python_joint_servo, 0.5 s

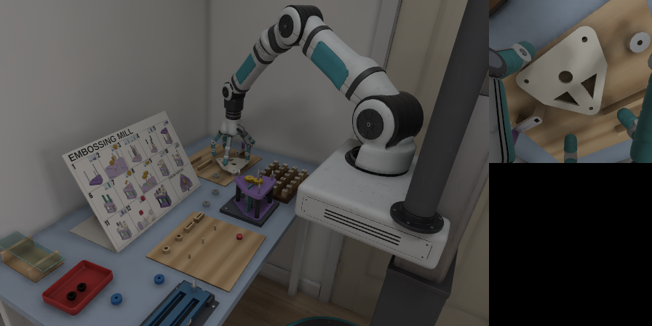R joints 22 57 79 0 45 -28, 642 -240 75, 0 0 -100, 100 9 0, 122, tips 0 -69 147, 112 -36 129, 40 56 147, -40 56 147, -113 -37 129. Torso joints 721. Base. Camera -65 792 686, 47 -75 -46, -83 -55 5
arm.servo_j([0.392, 0.993, 1.371, 0.000, 0.779, -0.485])
arm.gripper.move(0.122)
arm.move_thumb(0.000, -0.069, 0.147)
arm.move_index(0.112, -0.036, 0.129)
arm.move_middle(0.040, 0.056, 0.147)
arm.move_ring(-0.040, 0.056, 0.147)
arm.move_little(-0.113, -0.037, 0.129)
torso.move(0.721)
base.move(0.000, 0.000, 0.000)

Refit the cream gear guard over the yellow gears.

arm.servo_j([0.392, 1.070, 1.334, 0.000, 0.739, -0.485])
arm.gripper.move(0.117)
arm.move_thumb(0.000, -0.063, 0.147)
arm.move_middle(0.039, 0.053, 0.147)
arm.move_ring(-0.039, 0.055, 0.147)
